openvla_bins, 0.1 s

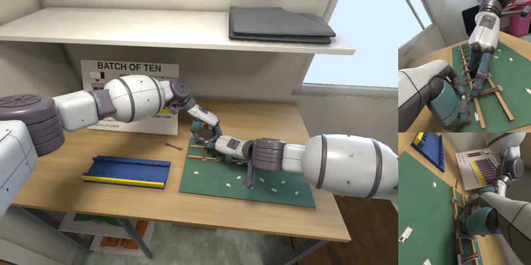R 106 87 768, 7 33 94, -80 -54 25, 0, tips 45 96 117, 39 139 148, 7 49 80. L 34 41 816, 4 86 51, -100 2 5, 4, tips 24 -40 133, 27 -72 135, 9 -56 79. Base. Head 0 46. Camera 631, 0 -70 -72

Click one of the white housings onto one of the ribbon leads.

129 129 129 128 128 128 0 128 128 128 128 127 128 128 128 128 128 128 128 128 128 128 0 128 128 128 128 128 128 128 128 128 128 128 128 128 128
